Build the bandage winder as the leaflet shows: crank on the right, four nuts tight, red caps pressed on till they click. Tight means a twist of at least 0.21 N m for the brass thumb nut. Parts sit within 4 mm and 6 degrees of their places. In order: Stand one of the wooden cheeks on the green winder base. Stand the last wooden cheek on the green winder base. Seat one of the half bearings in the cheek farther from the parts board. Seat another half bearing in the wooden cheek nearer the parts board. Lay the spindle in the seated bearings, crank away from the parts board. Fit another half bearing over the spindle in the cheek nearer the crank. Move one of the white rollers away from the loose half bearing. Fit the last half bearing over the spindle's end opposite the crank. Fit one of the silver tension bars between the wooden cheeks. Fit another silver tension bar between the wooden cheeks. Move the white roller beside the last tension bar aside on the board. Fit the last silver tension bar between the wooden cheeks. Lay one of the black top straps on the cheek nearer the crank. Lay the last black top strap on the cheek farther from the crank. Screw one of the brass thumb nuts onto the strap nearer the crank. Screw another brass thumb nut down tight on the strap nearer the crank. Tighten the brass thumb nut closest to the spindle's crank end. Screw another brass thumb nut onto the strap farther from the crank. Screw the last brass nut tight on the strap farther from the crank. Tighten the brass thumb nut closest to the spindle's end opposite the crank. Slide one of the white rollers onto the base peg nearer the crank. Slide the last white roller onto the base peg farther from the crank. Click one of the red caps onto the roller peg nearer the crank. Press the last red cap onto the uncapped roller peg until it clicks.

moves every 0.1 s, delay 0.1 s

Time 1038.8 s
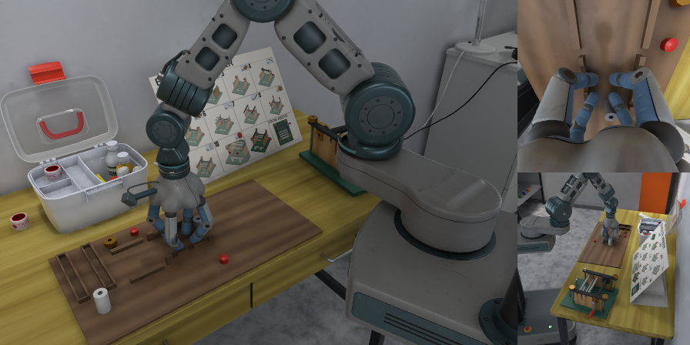C532 R458650427500600500516500599033t500474657i526500657m500526657r475500657e500526424

R499494503
R499488501t500500501
R500485501t500501499r501500499
R500486500r502500499
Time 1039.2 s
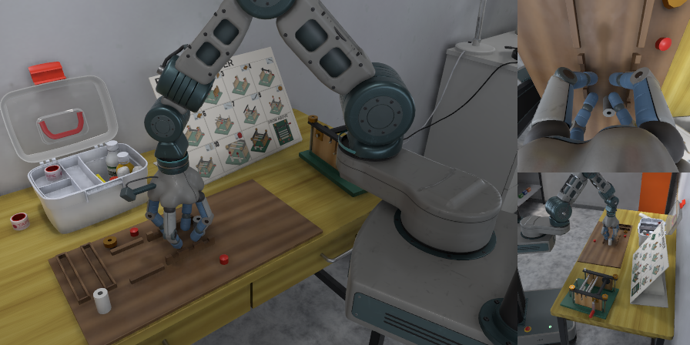C532 R458647428500600500516500599035t500473658i526500657m500526657r472500659e502525424

R500491500t500501499
hold
hold
hold
R499492500500498500500t500502500i497500499m500497499r504500499
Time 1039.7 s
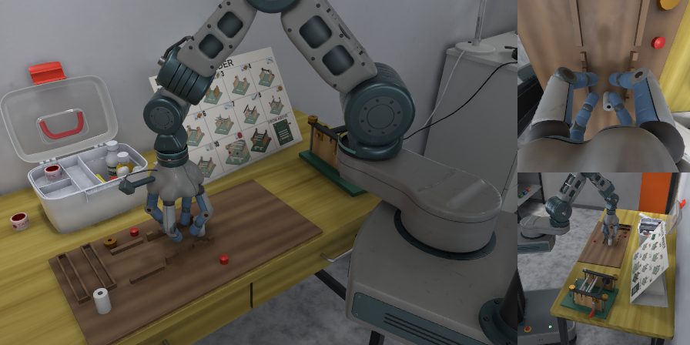C532 R458644428500600500516500599033t500474657i526500657m500526657r473500658e504523424

R496485500500496500500t500505498i492500497m500492497r509500497
R487488500500493500500t500501500i499500500m500499500r501500500
R475496500500490500500t500499501i502500501m500502501
R461500499500484500500
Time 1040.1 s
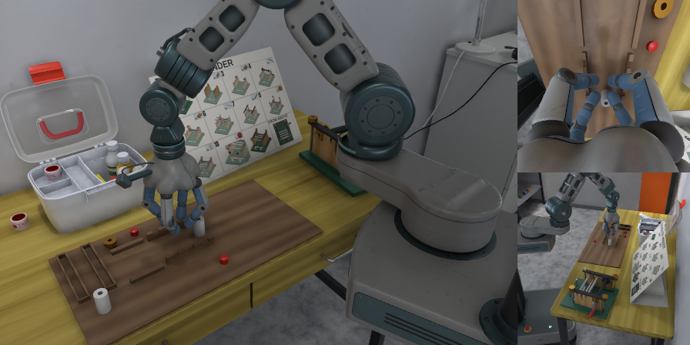C532 R456639428500600500510500599026t500477656i521500656m500522656r479500656e505522424

R451501499500478500500
R446501499500475500500
R446502499500475500500r499500500
R454503499500480501500
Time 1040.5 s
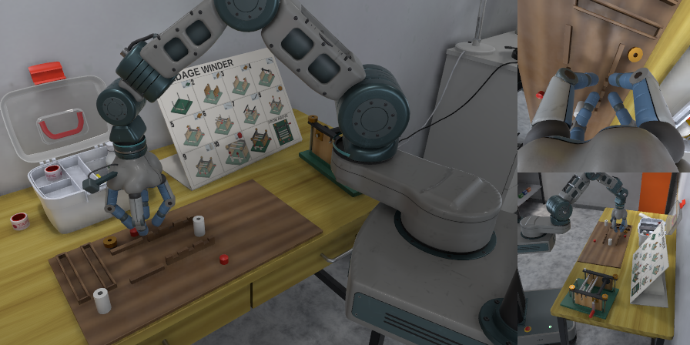C532 R436639428501600500480501598031t500475658i525500657m500525657r475500657e493531422

R464505499501487501500
R478509499501494501500
R489512499
R496508501
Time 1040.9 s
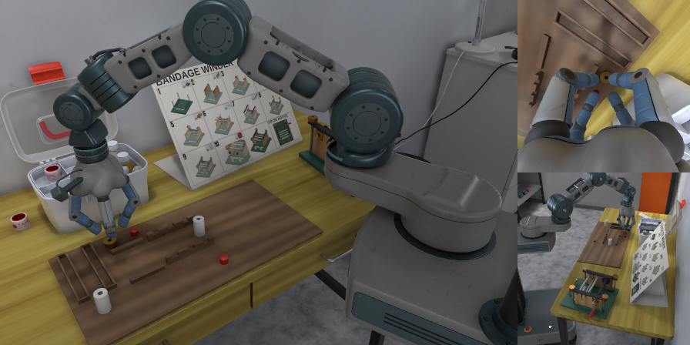C532 R421642427501600500460500592031t500475658i525500657m500525657r475500657e483542420

R499502500500500501500
hold
R501500500
R501500500500499500500
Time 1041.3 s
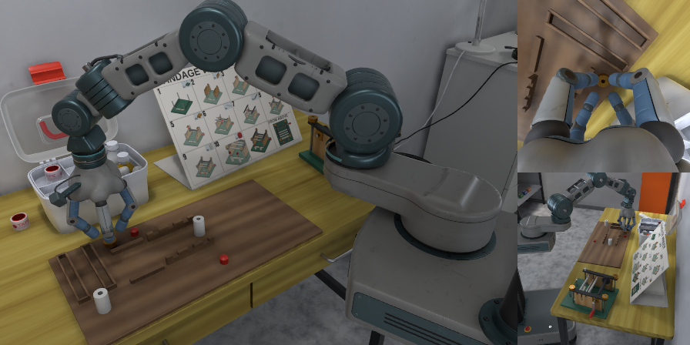C532 R420644427500600500460500591031t500475658i525500657m500525657r475500657e482543420

R500500500500493500500
R500500500500486500500
R500500500500477500500
R500500500500470500500e503504503
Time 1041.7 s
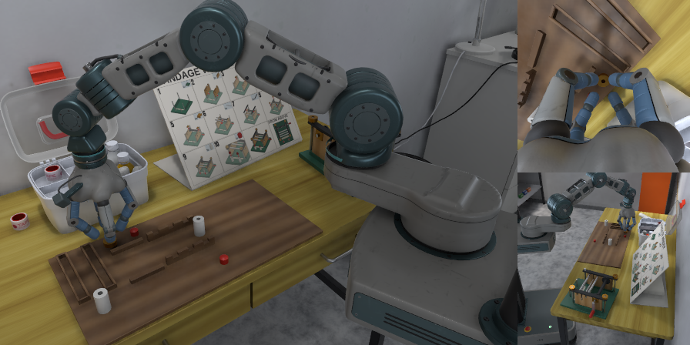C532 R420644427500600500450500587031t500475658i525500657m500525657r475500657e482544420

R500500500500464500500
R500500501500460500500
R500499500500458500500
R500500499500458500500
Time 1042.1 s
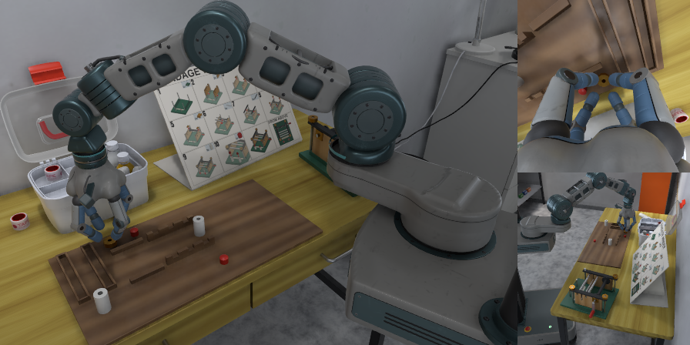C532 R420644428500600500414500551031t500475658i525500657m500525657r475500657e483545421

R500500500500460500500
R500500501500462500500
R500500500500467500500
R500500499500474500500
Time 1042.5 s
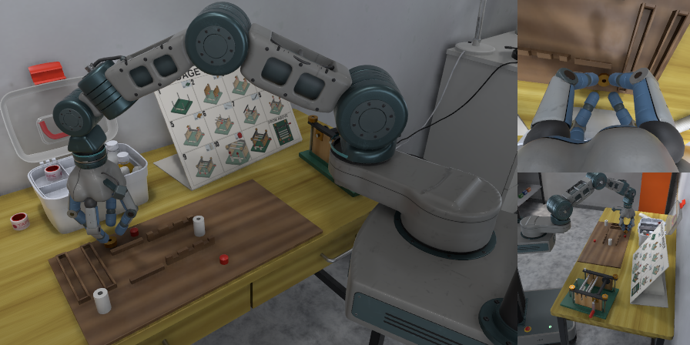C532 R420644427500600500400500493031t500475658i525500657m500525657r475500657e484545422

R500500500500481500500
R500500500500486500500
R500499500500492500500
hold
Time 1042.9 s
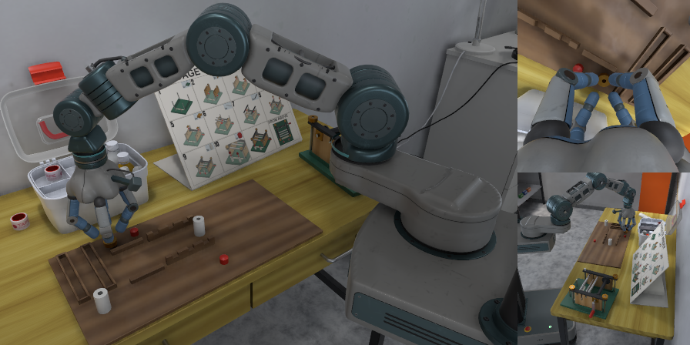C532 R420644427500600500407500462031t500475658i525500657m500525657r475500657e484546422

R500500500
hold
R500501500t500506500i495500500m500495500r505500500
R500505500
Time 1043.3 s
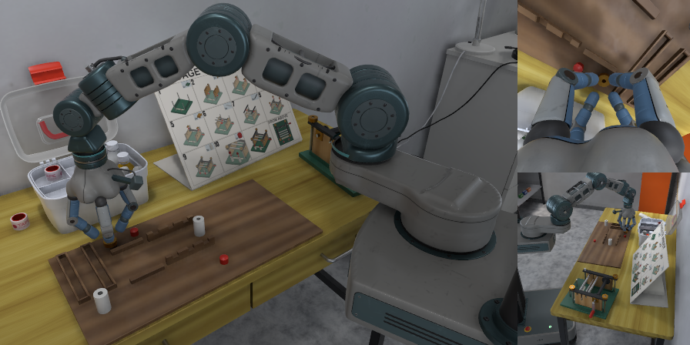C532 R420644427500600500408500460031t500475658i525500657m500525657r475500657e484546422

R500508500t500506500i495500500m500495500r505500500
R500506500t500506500i495500500m500495500r505500500
Rt500506500i495500500m500495500r505500500
Rt500506500i495500500m500495500r505500500
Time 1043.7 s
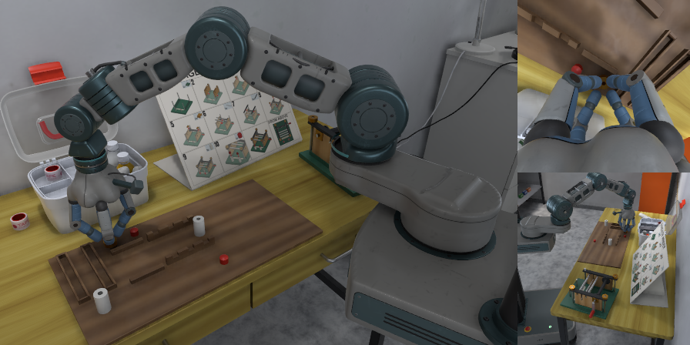C532 R419646427500600500408500460017t500483658i519500658m500519658r481500657e483547422

Rt500506500i495500500m500495500r505500500
Rt500506500i495500500m500495500r505500500
Rt500506499i495500500m500495500r505500500
Rt500505499i494500500m500495500r505500500
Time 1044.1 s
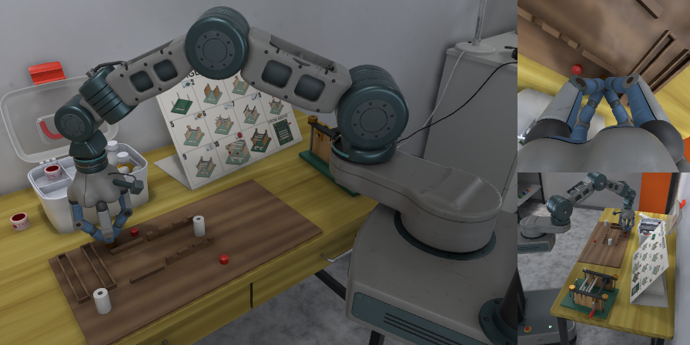C532 R420646427500600500408500460004t500490658i514500658m500513658r486500658e483547422

R500501500i494500500m500494500r506500500
R500503500i493500499m500494499r507500499
R500505500t500505498i494500497m500496498r505500497
R500505500t500507497i491500495m500492496r508500495
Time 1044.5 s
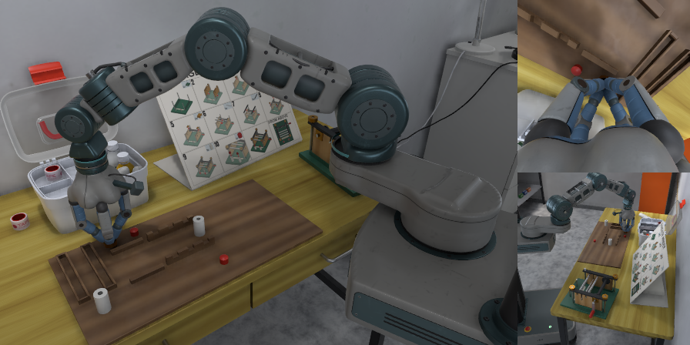C532 R419647427500600500408500460002t500490659i512500660m500511659r488500660e483547422

R500506500t500508497
Rt500509495i488500494m500489494r512500494
Rt500510495i486500493m500488494r513500494
R500505502i485500492m500487493r514500493
R499505504t500511494i484500492m500486492r515500492e501508504
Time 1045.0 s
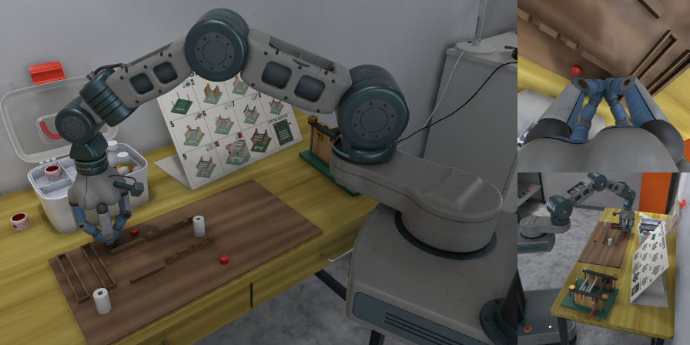C532 R420648427500600500408500460000t500492659i511500659m500510658r488500658e483548422

R499505507i483500491m500485492r516500491e500508505
R499505510t500512493i482500490m500484491r517500490
R499505509t500513493i481500489m500483490r518500490
R500505507t500514492i480500488m500482489r519500489
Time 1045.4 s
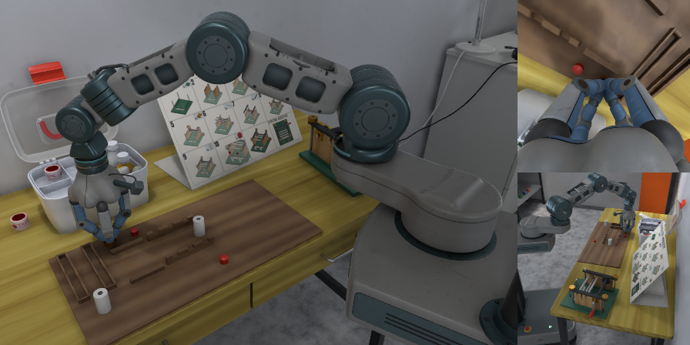C532 R419648429500600500408500460000t500492658i511500659m500509658r489500658e483550423

R500504505i479500488m500481488r521500488
R500503503i481500489m500483489r519500489
R500500502t500509495i487500493m500489494r513500493
R501497501t500508496i489500495m500491495r510500495
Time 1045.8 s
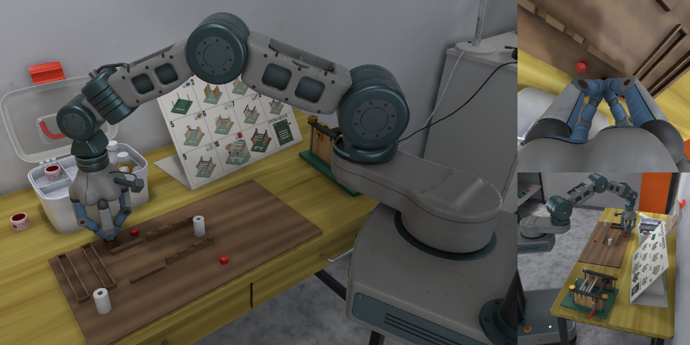C532 R419648430500600500408500460000t500492658i511500658m500509658r489500658e483550424

Ri488500494r511500494
R500498500t500509495i487500493m500489494r513500493
Rt500510495i485500493m500488494r514500493
Rt500511494i484500491m500486492r515500492
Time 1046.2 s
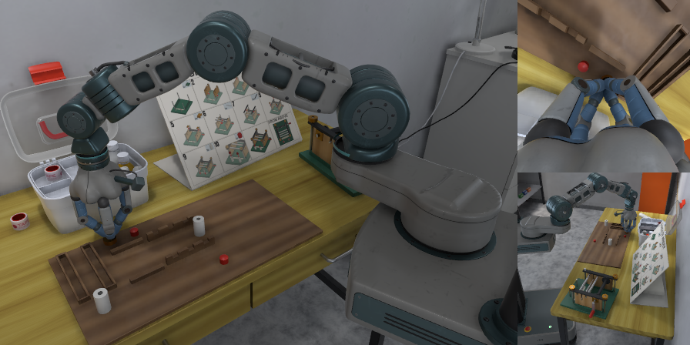C532 R419647431500600500408500460000t500492659i512500659m500510658r488500658e483549424

R501499500
R502492498t500504496i492500494m500494495r508500494
R504486494t500490499i506500498m500508499r494500498
R509485488t500485499i516500499m500518500r484500499
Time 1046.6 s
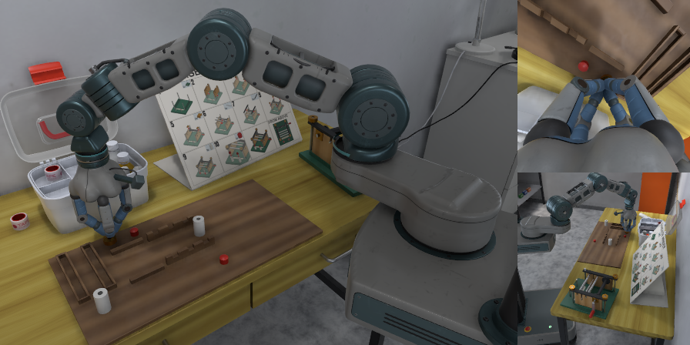C532 R419646431500600500408500460000t500492658i511500659m500510658r488500658e484548424

R513488483500499499500t500483500i516500500m500518500r484500500
R510491486500496499500t500488500
R504495494500491500500t500493500m500506500
R499498502499483500500
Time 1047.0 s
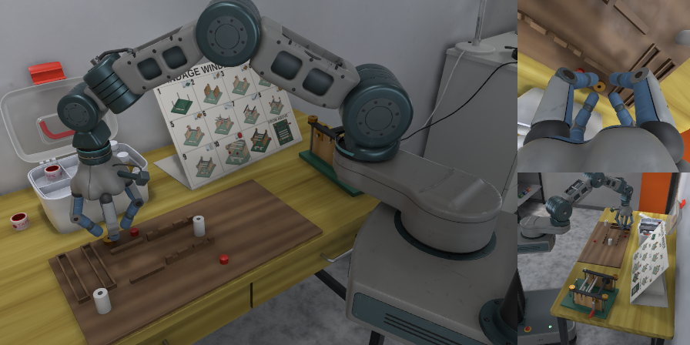C532 R423640424500600501410500456035t500473657i527500658m500527657r473500657e487542422

R496500506499474499500
R493500508500467500500
R492500508500464500500
R494500509500467500500
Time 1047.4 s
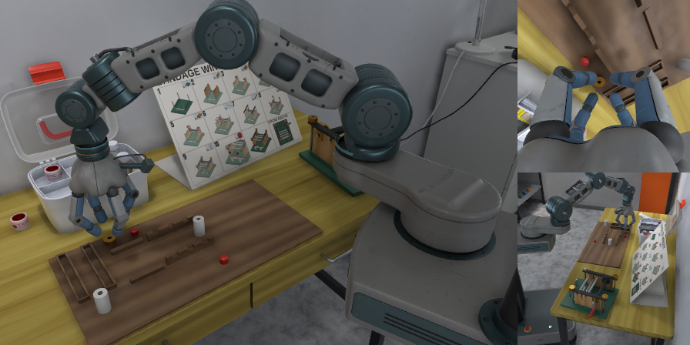C532 R421640427500600500435500424038t500471657i528500658m500528657r471500657e487543423

R494500508500471500500
R495502506500479500500
R497504504501486500500
R499508501501493501500
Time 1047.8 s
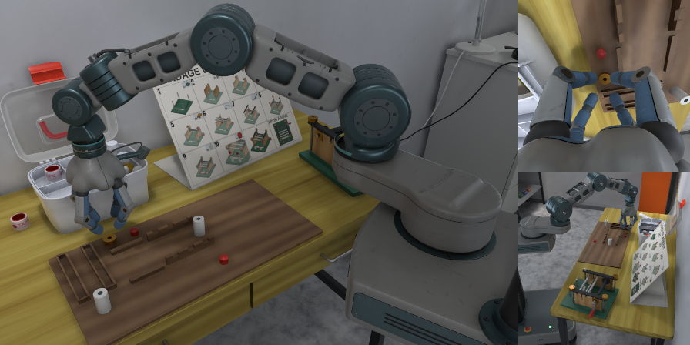C532 R419640430501600500468500405038t500471657i528500658m500528657r471500657e485547424

R500511500500498501500
R500508500
hold
R500500500
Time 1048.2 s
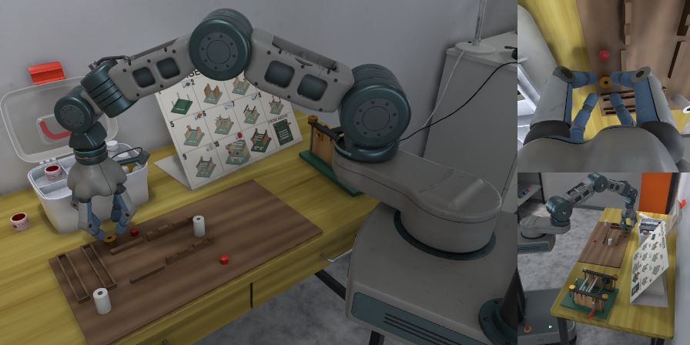C532 R419644430500600500472500404038t500471657i528500658m500528657r471500657e484548424

hold
hold
hold
R500504498500494500500
R500509497500488500500
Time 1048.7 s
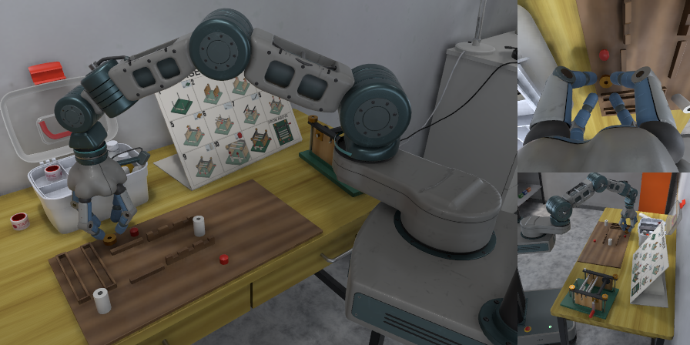C532 R419644430500600500472500404038t500471657i528500658m500528657r471500657e484548424

R500512497500488500500
R500512498500491500500
R500513499500495500500
R500512500
